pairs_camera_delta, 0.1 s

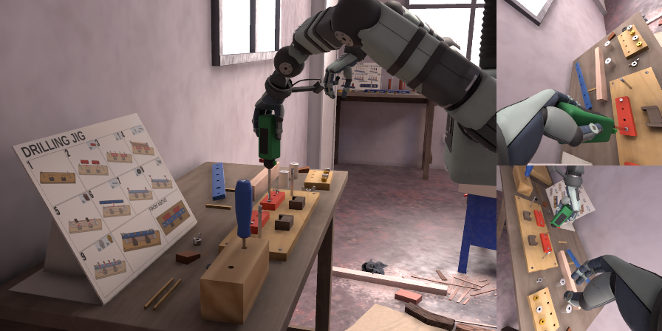R 257 -204 1481, 1 97 23, -97 6 -23, 22, tips 13 22 105, 20 57 106, 6 56 106, -8 34 55. L 53 -77 1281, -6 98 17, 41 18 -89, 33, tips 25 -16 104, 15 -64 106, 3 -59 106, -11 -54 102. Base. Camera 432, 0 -97 -23

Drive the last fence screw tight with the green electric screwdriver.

R: position x=+3 y=-1 z=-2 rotation rx=+0.1 ry=+0.0 rz=+0.1 grip=-1 thumb thumb_x=+0 thumb_y=+0 thumb_z=+0 index index_x=+0 index_y=-1 index_z=+0 middle middle_x=+0 middle_y=+0 middle_z=+0 ring ring_x=+0 ring_y=+0 ring_z=+0 | L: position x=+3 y=-14 z=-3 rotation rx=+0.6 ry=+0.7 rz=+0.4 grip=-15 thumb thumb_x=-7 thumb_y=-37 thumb_z=-14 index index_x=+2 index_y=+28 index_z=-9 middle middle_x=+0 middle_y=+10 middle_z=-4 ring ring_x=+1 ring_y=+4 ring_z=-1 | base forward=+0 left=+0 turn_left=+0.0
